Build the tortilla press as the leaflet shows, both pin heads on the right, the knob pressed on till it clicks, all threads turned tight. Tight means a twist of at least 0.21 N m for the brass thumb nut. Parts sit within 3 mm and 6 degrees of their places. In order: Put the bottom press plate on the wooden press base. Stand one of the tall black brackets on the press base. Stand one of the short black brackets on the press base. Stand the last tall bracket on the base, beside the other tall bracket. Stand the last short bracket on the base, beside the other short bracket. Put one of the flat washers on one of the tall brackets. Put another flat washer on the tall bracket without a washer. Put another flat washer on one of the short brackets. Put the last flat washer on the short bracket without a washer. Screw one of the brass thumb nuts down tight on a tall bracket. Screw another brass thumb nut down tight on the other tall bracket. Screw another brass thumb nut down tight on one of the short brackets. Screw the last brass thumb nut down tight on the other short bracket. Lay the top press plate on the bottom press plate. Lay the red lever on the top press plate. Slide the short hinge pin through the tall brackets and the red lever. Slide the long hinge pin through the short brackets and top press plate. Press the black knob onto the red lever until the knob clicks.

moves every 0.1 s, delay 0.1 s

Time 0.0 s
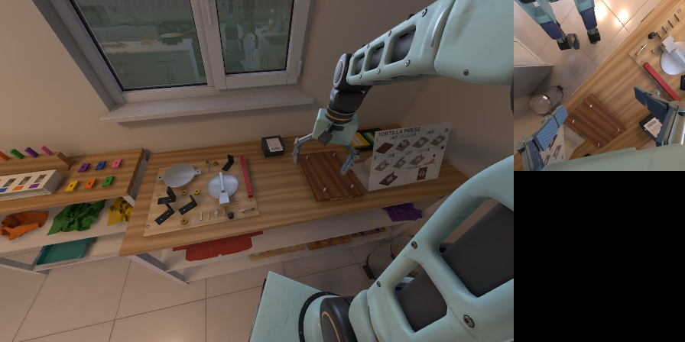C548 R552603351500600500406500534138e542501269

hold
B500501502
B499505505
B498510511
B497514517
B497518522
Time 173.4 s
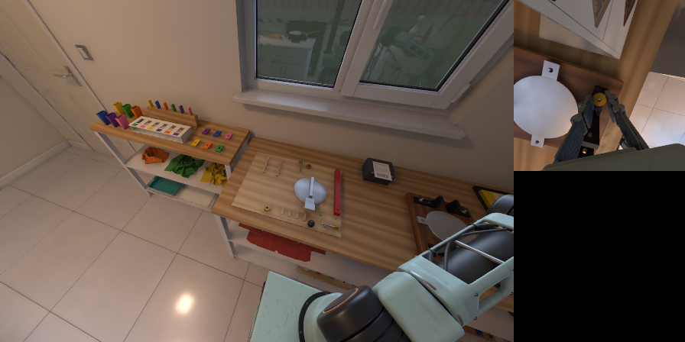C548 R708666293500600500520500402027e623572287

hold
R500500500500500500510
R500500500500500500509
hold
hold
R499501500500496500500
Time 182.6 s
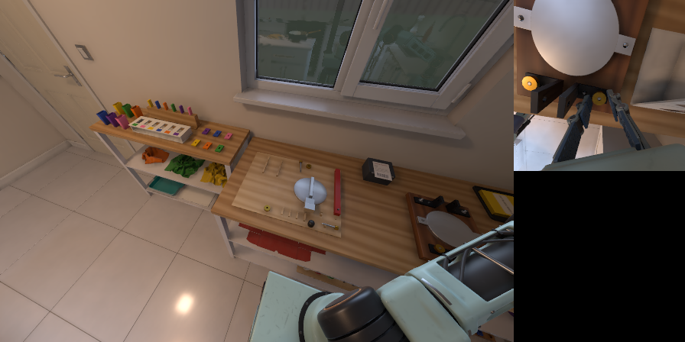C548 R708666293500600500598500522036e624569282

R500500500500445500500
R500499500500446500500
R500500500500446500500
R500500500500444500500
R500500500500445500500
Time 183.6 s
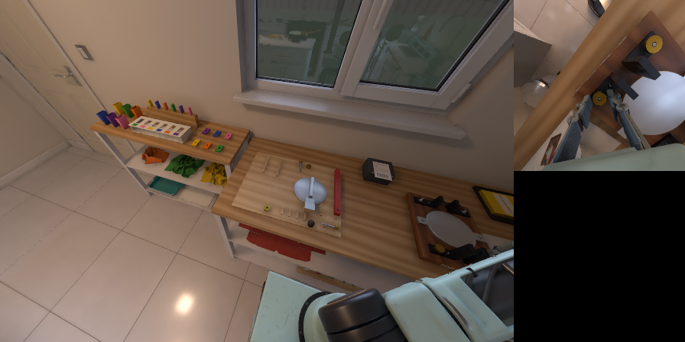C548 R707666293500600500433500574036e626567274

R500500500500445500500
R500500500500444500500
R500500500500445500500
R500500500500445500500
R500500500500445500500
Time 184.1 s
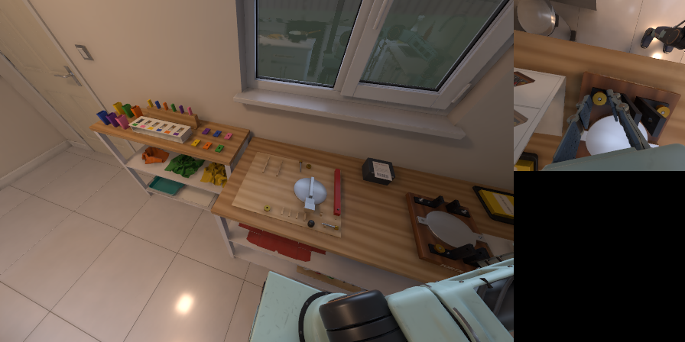C548 R707666293500600500402500478036e627568270

R500500500500446500500
R499500500500445500500
R499500500500444500500
R500500500500445500500
R500501500500449500484
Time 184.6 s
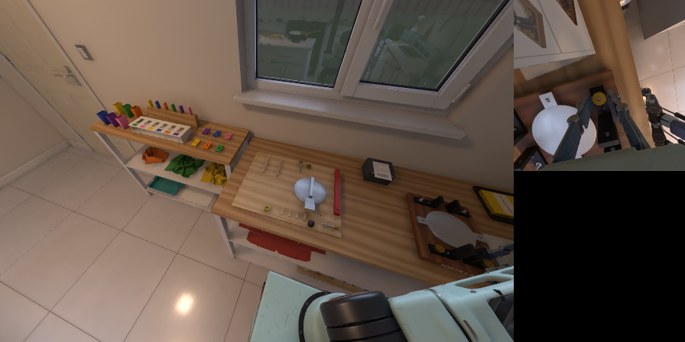C548 R707666293500600500470500404036e628568266

R501501500500468500500
hold
R500499500
hold
hold
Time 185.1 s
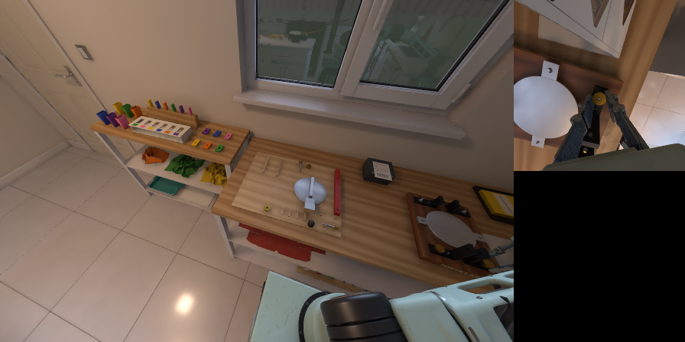C548 R707666293499600500519500402027e629569265

R500499500500504500500
R500499500500523500500
R500499500500544500500
R500499500500553500500
R500499500500555500500
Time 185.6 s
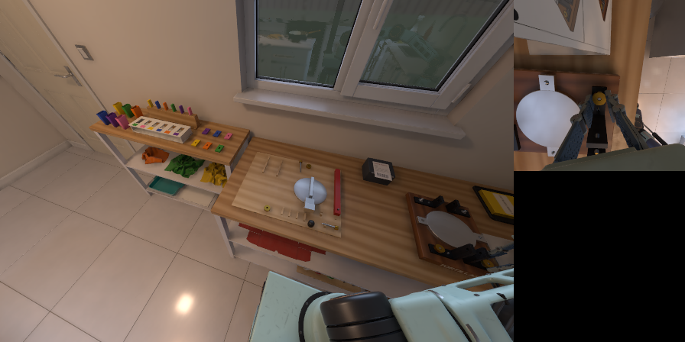C548 R707666293499600500484500401027e628569266

R500499500500555500500
R500499500500556500500
R500499500500556500500
R500499500500555500500
R500499500500555500500
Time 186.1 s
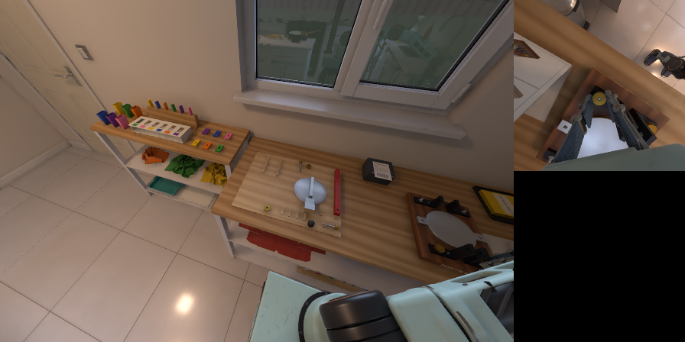C548 R707666293500600500407500464027e628568270

R500499500500556500500
R500499500500555500500
R500499500500555501500
R500499500500555501500
R500500500500555500500
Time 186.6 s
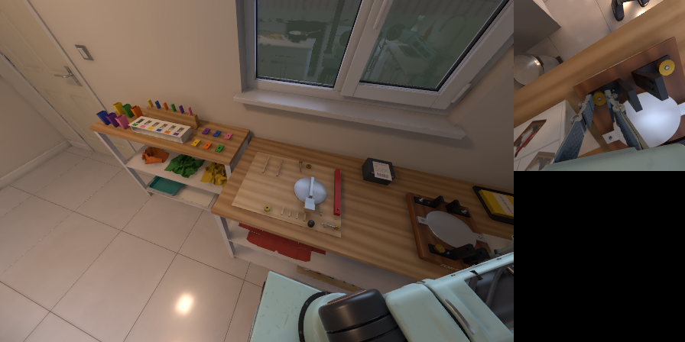C548 R707666293500600500422500563027e626567274

R500500500500555500500
R500500500500556500500
R500500500500556500500
R500500500500555500500
R500500500500555501500
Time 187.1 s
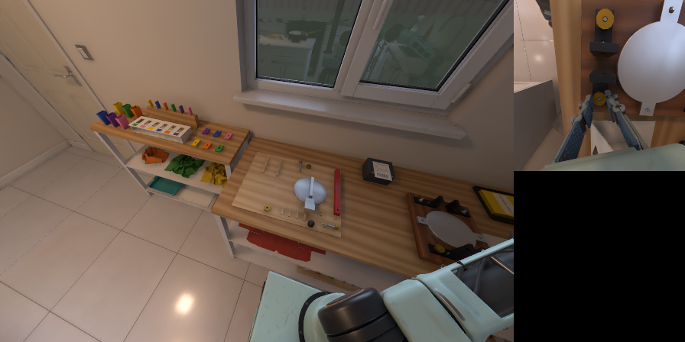C548 R707666293500600500515500599027e625568278

R500500500500554501500
R500500500500555500500
R500500500499556500500
R500500500499556500500
R500500500500555500500
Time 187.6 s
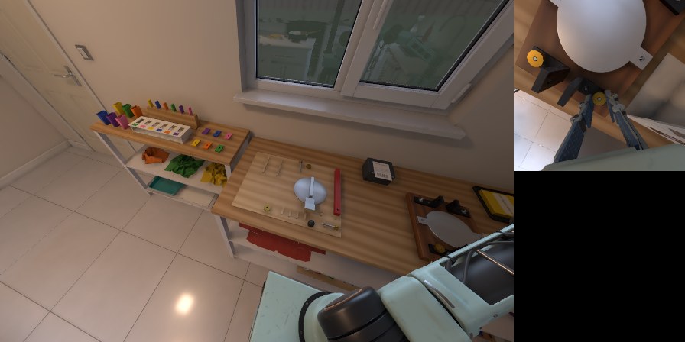C548 R707666293500600500593500536027e625569281

R500500500500555500500
R500500500500555500500
R500500500500556500500
R500500500500555500500
R500500500500556500500
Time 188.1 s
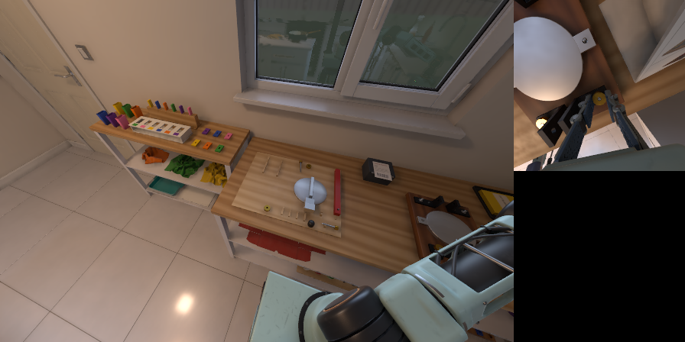C548 R707666293500600500578500438027e623571285

R500500500500552501500
R500500500500532501500
hold
R500499500500502500500
hold
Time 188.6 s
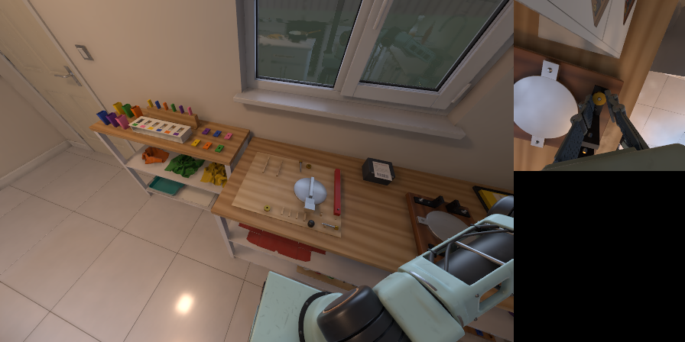C548 R707666293499600500519500402027e623572286

R500499500500501500510
R500499500500501500509
hold
hold
R500501499500496500500
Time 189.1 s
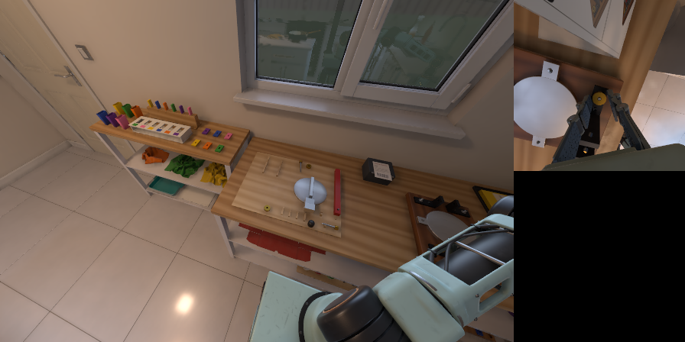C548 R708666293499600500518500402036e623572286

R500500499500478500500
R500499500500459500500
R500499500500450500500
R500500500500452500484
R500500500500470500500
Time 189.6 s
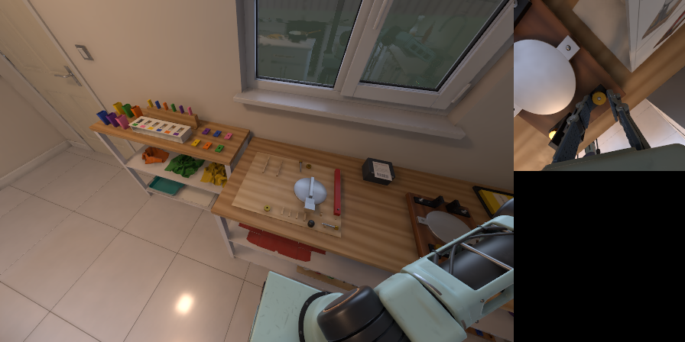C548 R707666293499600500572500430036e624571285

hold
R500500500500499500500
hold
hold
R500500500500503500491
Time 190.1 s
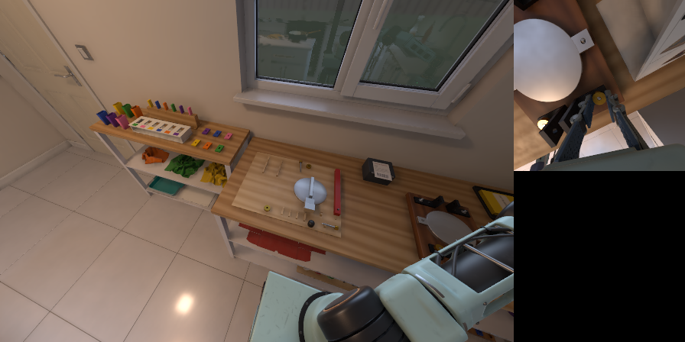C548 R707666293499600500583500444027e624571284

R500500500500520500500
R500500500500536500500
R500500500500528500500
R500500500500512500500
hold
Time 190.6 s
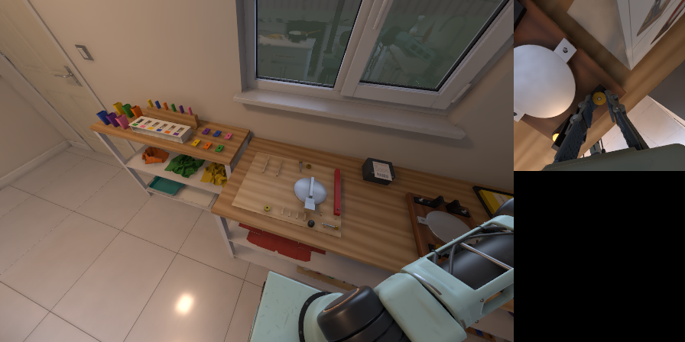C548 R707666293499600500559500419027e624571285

hold
hold
hold
R500500500500502500510
hold
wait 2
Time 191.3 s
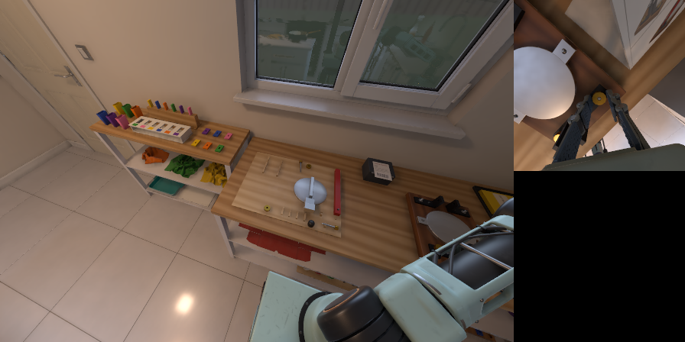C548 R707666293499600500557500418037e624571285

R500495500
R500488500
R500477500
R500466500500499500500
R498458502500489500505
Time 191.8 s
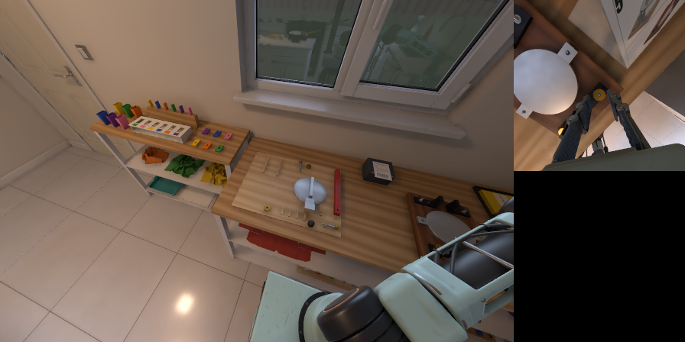C548 R707661293499600500557500418037e623568285

R493456506500473500500
R483465515500462500500
R471484528500459500500e476468520
R463499537499458500500
R461505538499458500500
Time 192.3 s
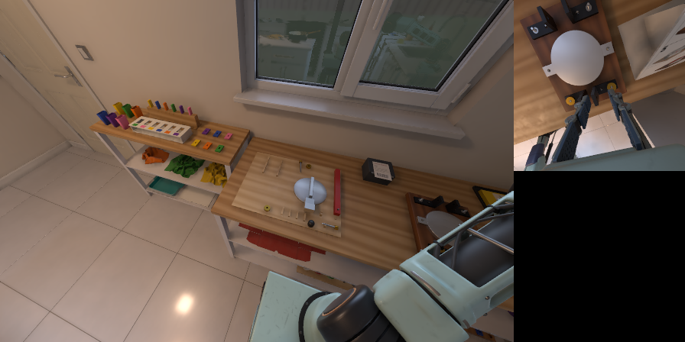C548 R700642300500600500590500456042e615553289

R461505537500458500500
R461505537500458500500
R461506537499459500500
R461506538500458501500
R461505537500458501500
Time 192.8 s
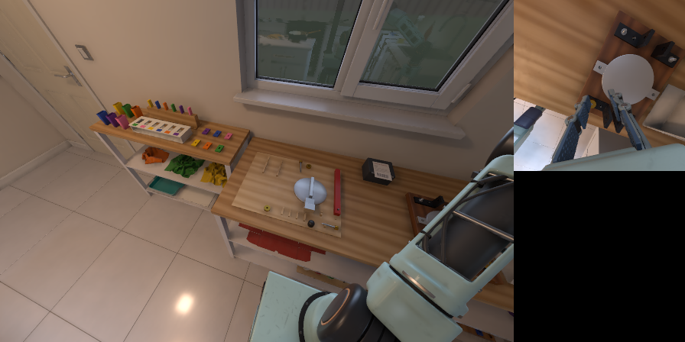C548 R677646323501600500591499541042e601540298

R462505536500459500500
R461506538500459500500
R461506538500459501500
R462506536500459501500
R462505537500458500500
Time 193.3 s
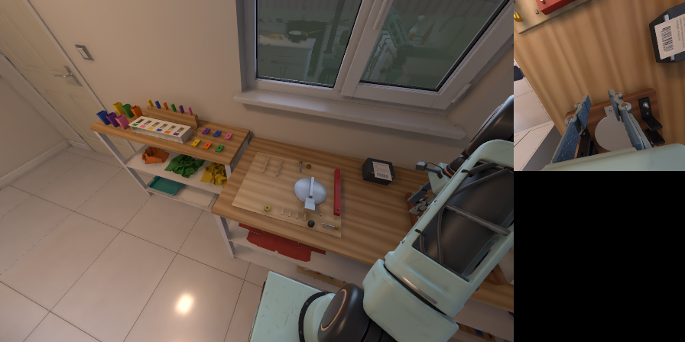C548 R656649343500600500535500594042e592534302

R461505537500459500500
R461505537500459500500
R461506537500459501500
R462506537500459501500
R462506537500459500500
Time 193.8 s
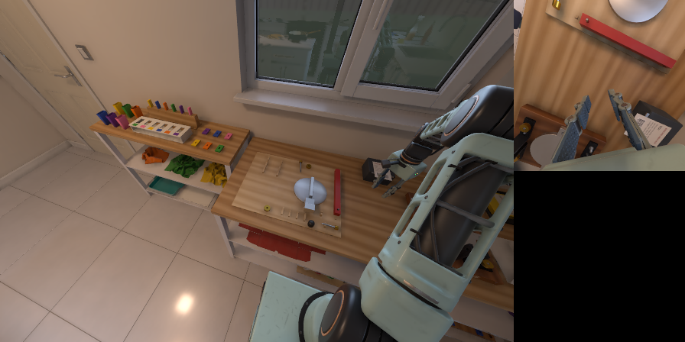C548 R635652364500600500457500590042e586534307

R461505537501459500500
R461505537501459500500
R462505537500459500500
R461506538500458500500
R462506537500459500500
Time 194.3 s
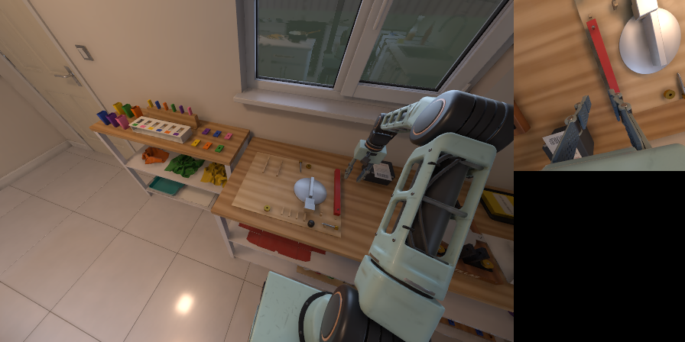C548 R613655385500600500406500533042e582540315

R461506537500459501500
R462506537501459501500
R462506537501459500500
R461505536501459500500
R461506536500459500500
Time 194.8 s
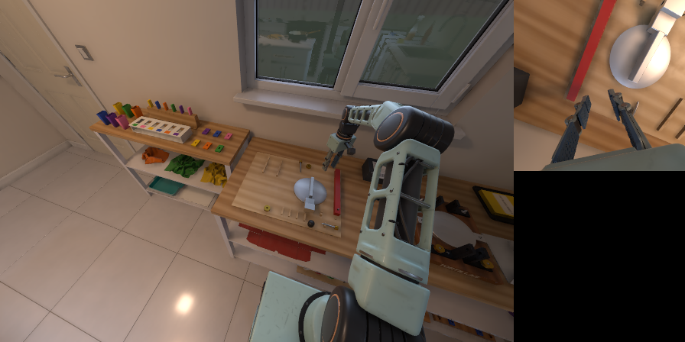C548 R592658406500600499411499455042e577552325

R465506534500462500500
R471509528501467500500
R481514520501472500500
R490515511501480500500
R497513504501487500500
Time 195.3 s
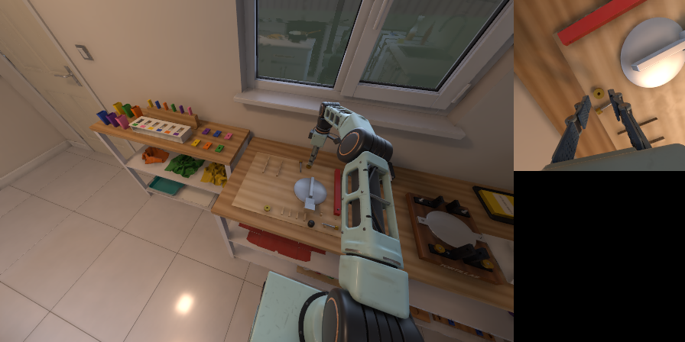C548 R577663420500600499454499411042e567572336

R499508501501493500500
hold
hold
hold
hold
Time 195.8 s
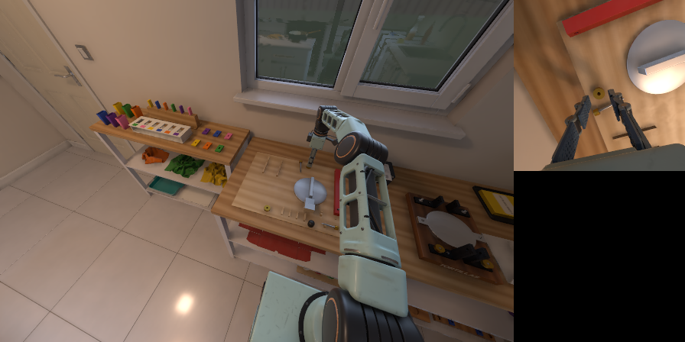C548 R577666421500600499463499407042e567575337

hold
R501507501
R501514501500502500500
R500517501
R500515501500501499500
R500512500
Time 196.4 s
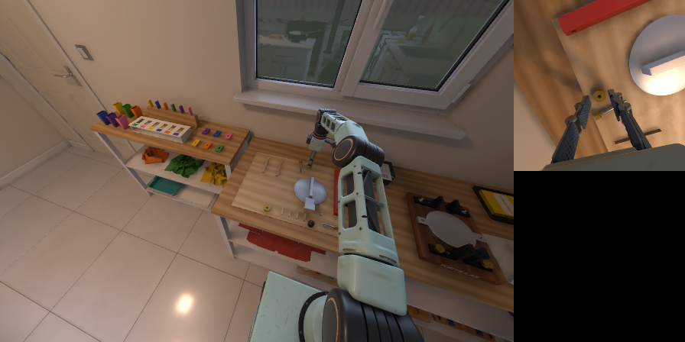C548 R577670421500600499461499408042e566578337

R500509499
R501504500
hold
R500500500
R500500500500500500478
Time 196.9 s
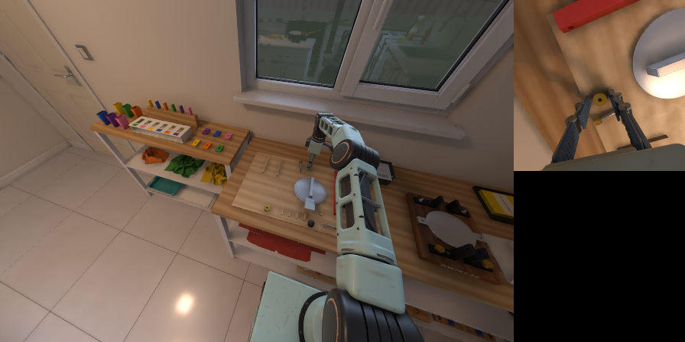C548 R577675421500600499461500408042e566581338

R500500500
hold
hold
hold
hold
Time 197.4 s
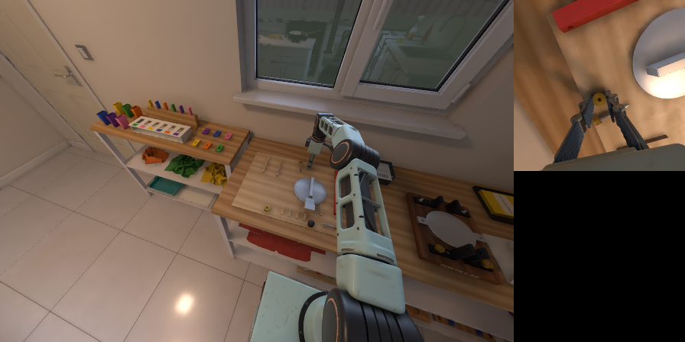C548 R577675421500600499461500408027e566581338

hold
R500499500500500500492
hold
R500500500
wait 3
R501491499
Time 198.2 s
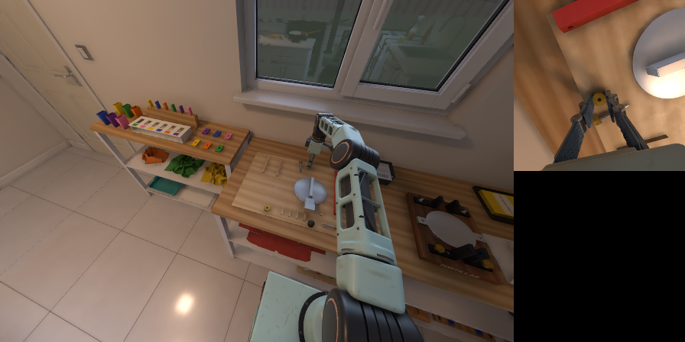C548 R577675421500600499461500408026e566581338

R504482497
R513475490
R523474482
R534477476e529466481
R538482471
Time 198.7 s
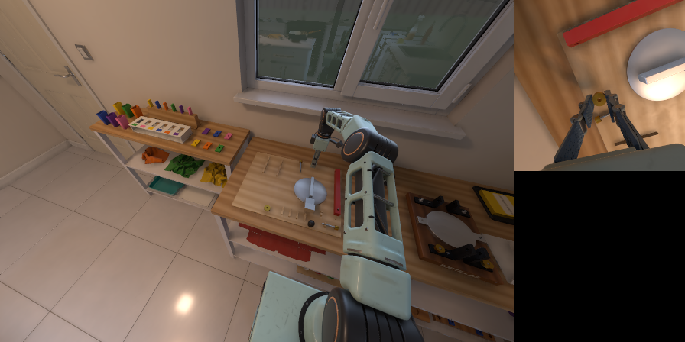C548 R582666417501600500460500408026e571569334

R541486469
R541487470
R541489470
R541489470
R539490470499500500500
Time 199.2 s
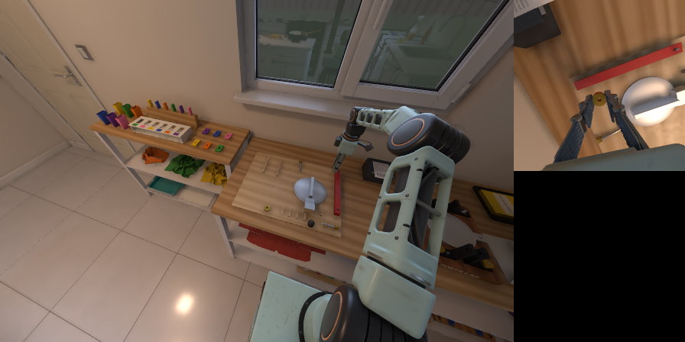C548 R604658400500600500460500408026e586554321

R536492473
R530497478
R524500483
R515504489
R507506495
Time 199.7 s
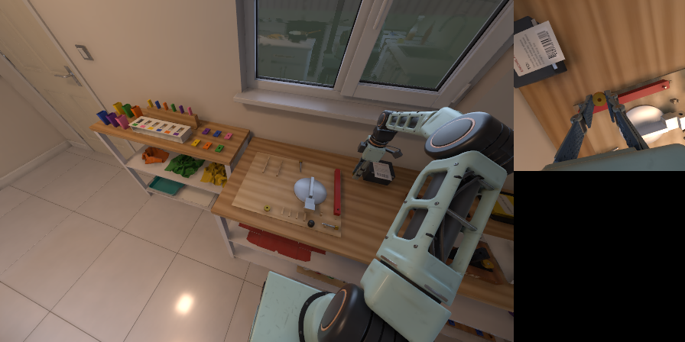C548 R621654387500600499461499408026e594549312

R502505498
hold
hold
R500499500
hold
B500498500
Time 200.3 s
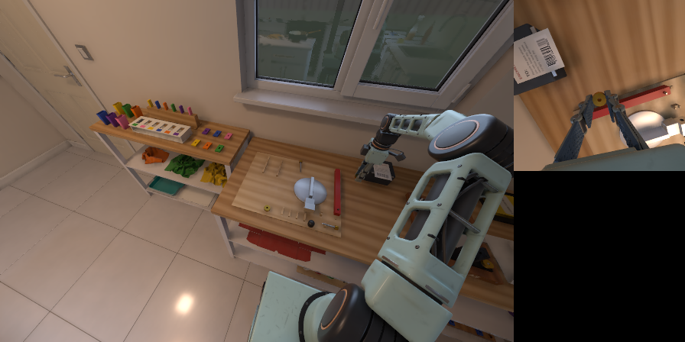C548 R624656385500600499460499408026e595549311

B500494500
B500490500
B500486500
B500482500
B500478500
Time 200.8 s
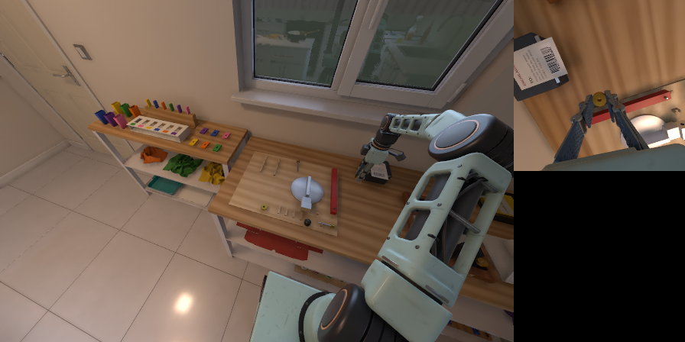C548 R624656385500600499460499408026e596549311

B500475500
B500472500
R500500500 B500469500
B500468500
B500466500
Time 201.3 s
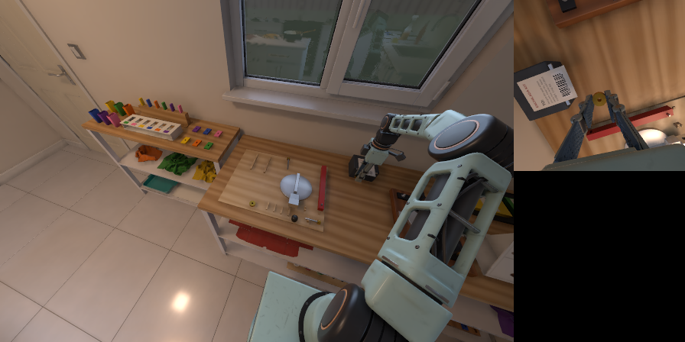C548 R624656385500600499460499408026e594549312

B500464500
B500462500
B500462501
B500462501
B500464500
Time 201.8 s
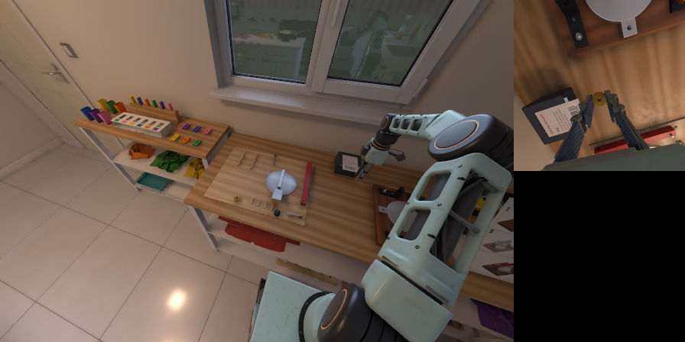C548 R624656385500600499460499408026e593549312

B500464500
B500465500
B500466500
B500468500
B500472500
